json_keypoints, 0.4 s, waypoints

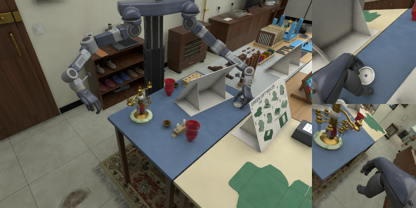R 438 -554 150, 0 1 -100, 77 64 1, 36, tips 15 21 124, 23 72 126, 6 72 125, -10 40 66, -22 39 59. L 532 412 15, -5 -40 -91, -99 12 0, 49, tips 15 -3 124, 15 -90 126, 6 -44 74, -10 -40 66, -21 -39 60. Base. Camera 1410 -500 917, -74 25 -63, 32 95 0
{"right": {"points": [438.4, -555.8, 270.3, 416.5, -572.0, 150.1, 459.7, -536.1, 150.5], "thumb": [15.0, 21.0, 124.1], "index": [23.5, 71.9, 125.7], "middle": [6.3, 72.4, 125.1], "ring": [-9.8, 40.2, 65.9], "little": [-21.6, 38.8, 59.4]}, "left": {"points": [537.9, 461.0, 124.6, 498.2, 416.3, 15.0, 566.4, 408.4, 15.0], "thumb": [14.7, -3.1, 124.4], "index": [14.8, -89.9, 125.6], "middle": [6.0, -43.5, 74.1], "ring": [-9.8, -40.3, 66.2], "little": [-21.0, -39.1, 59.8]}, "base": [0.0, 0.0, 0.000]}

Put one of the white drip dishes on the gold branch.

{"right": {"points": [438.7, -556.0, 270.1, 416.7, -572.3, 149.9, 460.0, -536.3, 150.3], "thumb": [15.0, 21.2, 124.9], "middle": [6.3, 72.4, 125.0], "little": [-21.4, 38.8, 59.5]}, "left": {"points": [538.6, 460.1, 125.2, 512.5, 414.2, 15.6, 552.9, 409.2, 15.6], "thumb": [14.8, -16.2, 124.4], "index": [14.8, -77.6, 125.6], "middle": [5.7, -43.7, 73.6], "ring": [-9.9, -40.2, 65.7], "little": [-21.6, -39.2, 59.4]}}
